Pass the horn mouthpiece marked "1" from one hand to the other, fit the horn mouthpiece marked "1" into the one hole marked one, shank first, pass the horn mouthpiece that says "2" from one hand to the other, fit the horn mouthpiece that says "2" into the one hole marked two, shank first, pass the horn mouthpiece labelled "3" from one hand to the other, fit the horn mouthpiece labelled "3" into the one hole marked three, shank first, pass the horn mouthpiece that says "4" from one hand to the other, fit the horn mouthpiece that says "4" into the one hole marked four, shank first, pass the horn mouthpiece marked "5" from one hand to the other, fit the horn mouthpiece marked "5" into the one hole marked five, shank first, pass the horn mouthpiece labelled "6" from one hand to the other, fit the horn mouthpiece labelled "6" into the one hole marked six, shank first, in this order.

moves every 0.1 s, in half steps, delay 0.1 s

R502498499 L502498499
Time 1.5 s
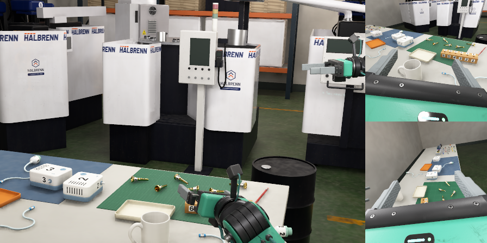C514 R603549626400509503503502600110e710616651 L518608508465508593591524533110e597655405

R502494499 L502494499
R503482497e498484501 L502482499e498484501
R503466497e499468498 L501466497e501468502
R504452498e498456501 L503452497e498456501
R504446498e493450505 L504446498e491454499
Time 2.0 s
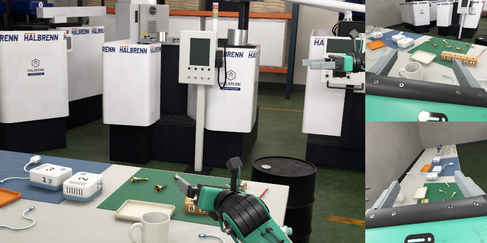C514 R603543626400509503503502600110e710610651 L518602508465508593591524533110e596649405

R502450499e493454503 L502450499e492456501
R499456498e497458499 L502456499e499458503
R501456497e500458500 L502456499e499456503
R504454498e500458500 L502454499e498456501
R504456498e500460500 L501456497e498458501
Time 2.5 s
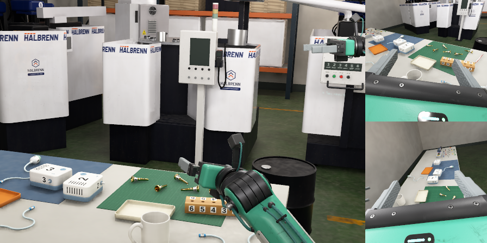C514 R603531626400509503503502600110e709600652 L518591508465508593591524533110e596639405

R502458499e499460498 L501458497e499460503
R501466497e503466497 L502464499e503462503
R503478497e504478494 L502478499e507470501
R504492498
hold
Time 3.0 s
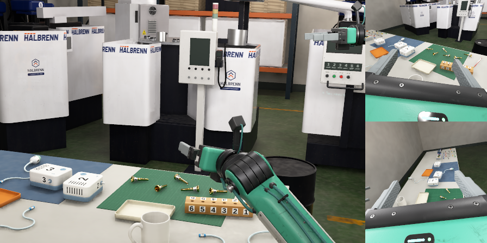C514 R603523626400509503503502600110e710590651 L518583508465508593591524533110e597629405

hold
hold
hold
B501498502
B504491506
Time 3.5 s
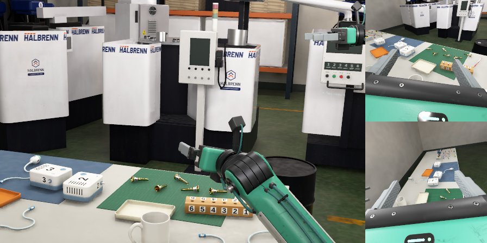C514 R603523626400509503503502600110e710590651 L518583508465508593591524533110e597629405

B508482513
B512473520
B516464526
B520456532
B524449537
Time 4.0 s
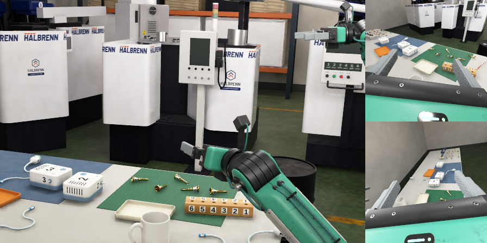C514 R596523634400509496496502600110e703590664 L519583511459508591589524539110e603629412

B527444541
B528441543
B529439545
B530438546
B530438546
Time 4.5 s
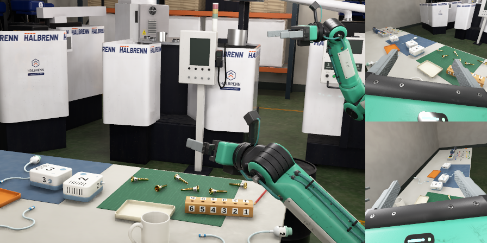C514 R578523653402509480481502598110e679590698 L521583519445508583582524552110e619629434

B529440544
B527443542
B524449538
B521455533
B517463527
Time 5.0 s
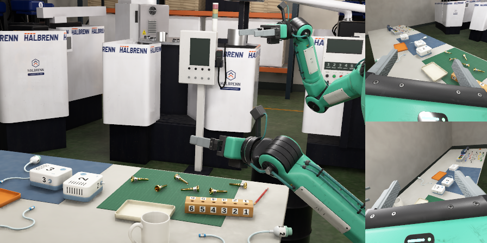C514 R557524669406509466466502594110e649590729 L521583528433508574573524564110e632629459

B513471521
B509480515
B505489508
R504496494
hold
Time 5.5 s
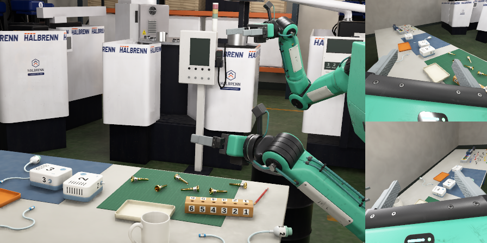C514 R548523674409509460460502592110e635590741 L521583531429508570569524568110e637629471

hold
hold
hold
hold
hold
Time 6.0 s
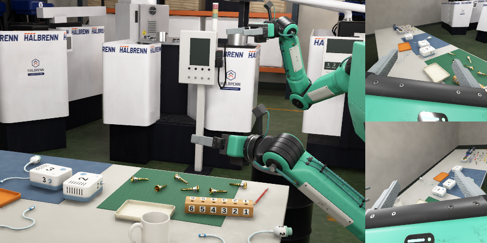C514 R548523674409509460460502592110e635590741 L521583531429508570569524568110e636629471

hold
R501500497501500502460 L504500500496500502460
R499504498501498502460 L504502505493502505460
R499510498502498504460 L508504508486504508460
R498514496501498508460 L509506511481504512460
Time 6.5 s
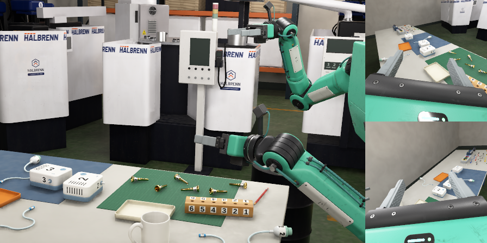C514 R548524673409508460460501591076e635591741 L522583531429508570569528567078e636629470

R495518493503496512461 L513508514475504517472
R492524492504494514500 L514512518469506520500
R490530491505492517500 L514514518467506521500
R487536490504492520500 L514514518467506521500
R484544489505492522500 L517512519467508521500
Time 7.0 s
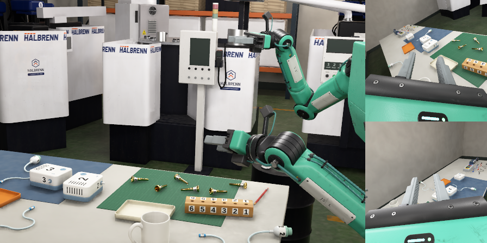C514 R546531671411498455455493589030e639600737 L524587535430515570565555553042e637626467

R483552486505492526500 L517512519467510521500
R479560483504490529500 L517512519467510521500
R477566482505490531500e547534482 L514512518469510520500
R479560483503492527500e538512497 L513510514477508517500
R484548487500496520500e527498508 L509506511481506512500
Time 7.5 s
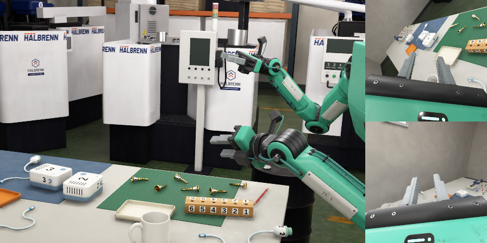C514 R540547667418479447452478585030e649614730 L528590540433523570556578528042e637622462

R486542488500498515500e519480520 L508504509485504511500
R487542490500498515500e511500500 L508504508487504510500
R483550490498498516500e498566440 L510506509485506511500
R478562485497498519500e488616381 L511508510480508513500
R477572482497498519500e487620353 L510510513476510515500
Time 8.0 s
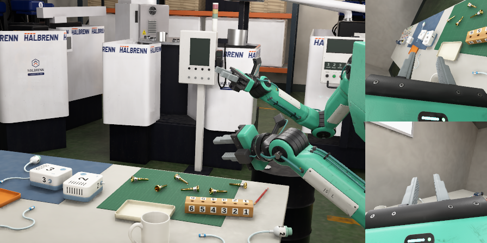C514 R535560664423466446453472584030e654618727 L530592543434526570548586513042e637620460

R472580480496500515500e491604343 L513512514475512517500
R469592479492502512500e492584340 L516510517472512521500
R466600477489506505500 L517512519469514520500
R465602478488508497500 L517512519469514520500
R465602478486510487500 L515514520470516522500
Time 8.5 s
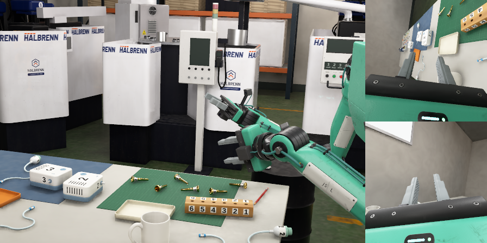C514 R526584659426455450458474587030e652644687 L533596547437534570533593485042e635616457

R465602480484512478500 L516512522470516522500
R469594483482514473500 L518512521470516522500
R472584486482514469500 L518512521469516520500
R477574486483516466500 L515512520469518520500
R480564489483516466500 L515512520471518519500
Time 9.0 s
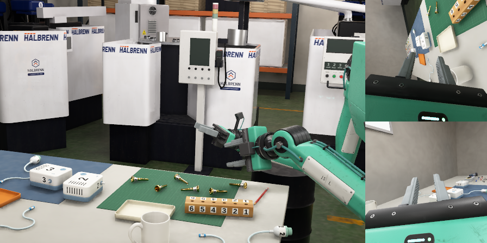C514 R518609653412467466465496594030e656648671 L536600552439541568510589456042e632611453

R482556488484516468500 L516514522472518521500
R487550490485516470500e459438663 L516512522472518521500
R491552495487518469500e447434636 L516512522471520519500
R491556495489518465500e446450582 L518512521471520519500
R492552492490518463500 L517512519474520520500
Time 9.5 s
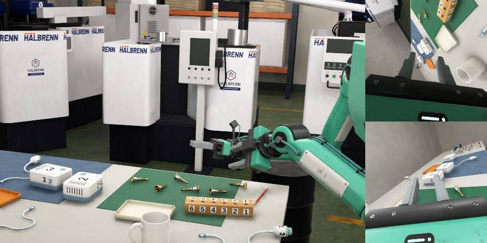C514 R513624651402490484483517597030e650638700 L540604557443548567485574434042e627607451

R493546490493518464500 L516512517474520520500
R494542492495516463500 L516512517474522520500
R496542491497514462500 L517512519473522518500
R498542490499512463500 L518512521473522518500
R500540489503510462500 L516512522474522520500
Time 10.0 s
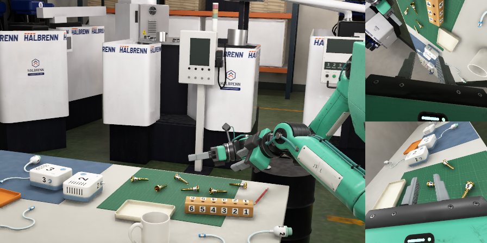C514 R511638648404526500507524597030e636631706 L544608563447555564458549424042e620604452

R501536491505506461500 L515512520474524520500
R501532491508502462500 L516512517473524518500
R503530492508500464500 L517512519475524517500
R504528494509496466500 L517512519475524517500
R504524494511494469500 L515512520476526519500
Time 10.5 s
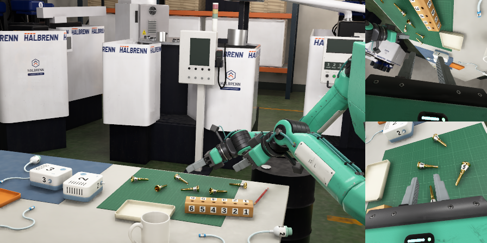C514 R511647646416554505515514598030e626627706 L547611567451561562437524426042e615603453

R503518497510494472500 L515512520476526519500
R503516497507492475500e470488491 L517512519477526517500
R503514497506492478500 L517512519477526517500
R503512497505494482500 L517512519477526517500
R504510498504494485500 L517512519477526517500
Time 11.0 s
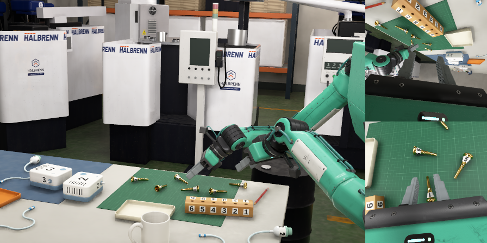C514 R512652645431572505511504599030e618623705 L551615572455567559419497442042e609603456

R504506498503494488500 L514510518480524515500
R504504498502496490500 L513508514483520512500
R504502498502498495500 L508506509488514507500
R502500499501498497500 L507504506493508505500
R502500499 L505500502497504503500
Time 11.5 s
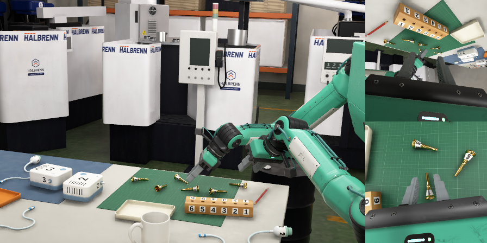C514 R512654644437578505507500600030e614621704 L553618575458571556411480459042e604602459

hold
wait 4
R503496503 L503498501
hold
hold
hold
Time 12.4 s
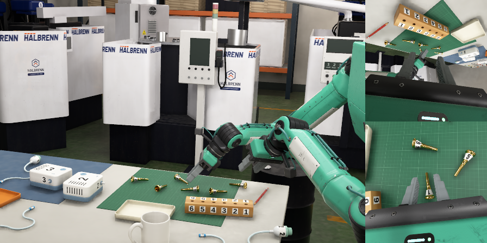C514 R512654644437578504507500600030e614621705 L553618576458571556411479460042e604602459

R500508500 L503498501
R497518499
R497524499502502499500
R496522502
R496522502
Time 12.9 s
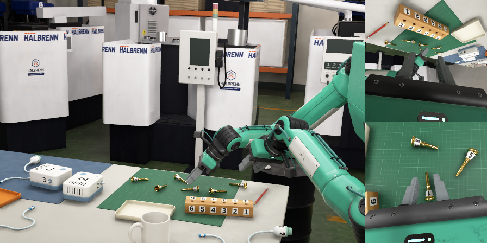C514 R512658644438578505508499600030e614622703 L553618576458571556411479460042e604602459

R494522502
R492522501
R492518501 L503498501
R496510500
hold
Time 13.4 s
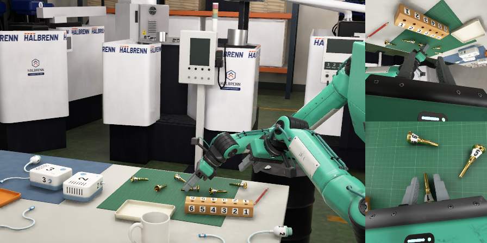C514 R509664645438578506508499600030e614623702 L553618576458571556411479460042e604602459

hold
R503498501500500500470
hold
hold
hold
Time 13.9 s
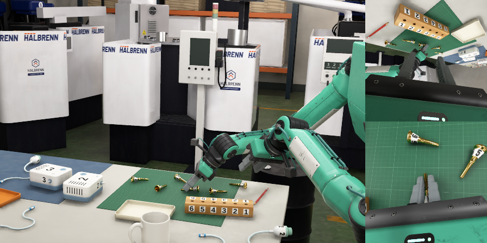C514 R509664644438578505508499600008e614623701 L553618576458571556411479460042e604602459

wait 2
R503490501
R503480501497500499500 L502498504
R502468499491502499500 L501498506
R501458497483504501500 L500500511498502501500
R503458497472508501500 L500500515
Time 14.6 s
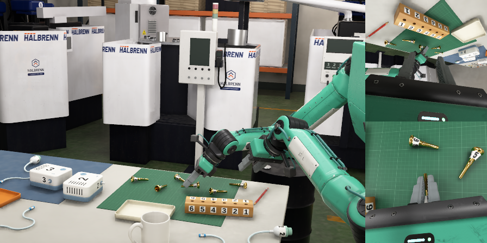C514 R509660644438578503509504600008e614622702 L553618576458571556411479460042e603603460

R505466496465510500500 L499500518499502503500
R509472492462512497500e518512501 L497502523499504503500
R515476485462512492500e518514497 L496502530499504503500
R520480481463512490500 L494502535499504503500
R522484480463512490500 L492502538499506503500
